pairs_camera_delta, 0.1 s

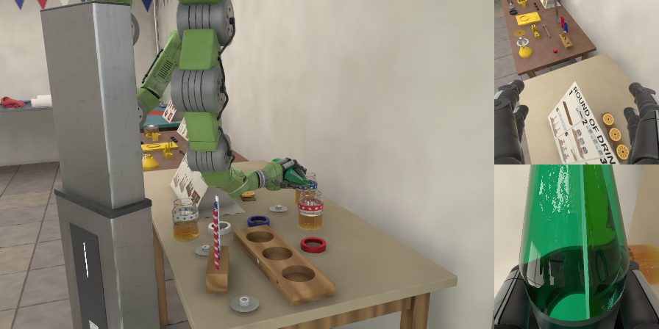R 182 24 1464, 87 -14 48, -1 95 30, 0, tips 18 -8 143, 18 3 140, -18 6 142, -18 -4 142. L -202 -297 1654, 10 43 90, 99 1 -12, 126, tips 18 74 147, 18 -74 147, -18 -74 147, -18 74 147. Base. Camera 543, -1 -97 -25

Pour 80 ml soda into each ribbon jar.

R: position x=+0 y=+0 z=+0 rotation rx=-0.1 ry=+0.0 rz=+0.1 thumb thumb_x=+0 thumb_y=+16 thumb_z=-8 index index_x=+0 index_y=-18 index_z=-10 middle middle_x=+0 middle_y=-25 middle_z=-14 ring ring_x=+0 ring_y=+25 ring_z=-14 | L: position x=+0 y=+0 z=+0 | base forward=+0 left=+0 turn_left=+0.0
